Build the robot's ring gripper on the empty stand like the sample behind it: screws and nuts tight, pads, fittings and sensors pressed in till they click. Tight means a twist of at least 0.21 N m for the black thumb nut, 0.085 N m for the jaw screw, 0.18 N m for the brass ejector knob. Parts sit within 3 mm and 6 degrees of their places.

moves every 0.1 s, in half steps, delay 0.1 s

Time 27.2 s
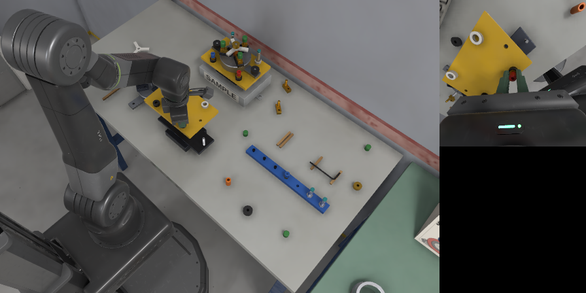C561 R469736402499600506512506401015e430606354

R507506464
R505504481
R501500492
hold
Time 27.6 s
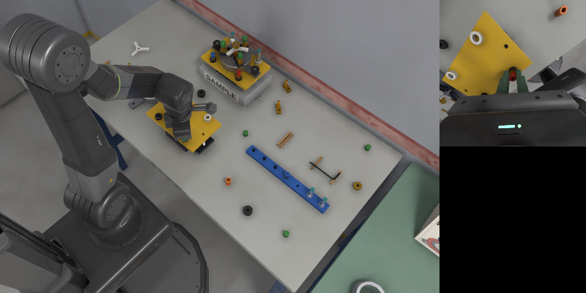C561 R470739393500600506512506401015e431606352

R497494501506500500500
hold
hold
hold
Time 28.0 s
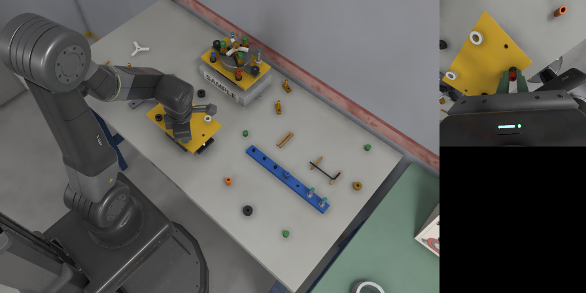C561 R470739393500600506512506401015e431606352

hold
R499494502
hold
hold
R497494501
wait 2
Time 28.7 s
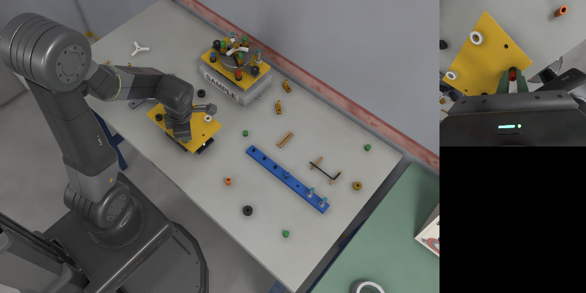C561 R470739393500600506512506401015e431606352

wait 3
R500496500504502500500
R500498500504504500500
R498502499
R498506499506500500500
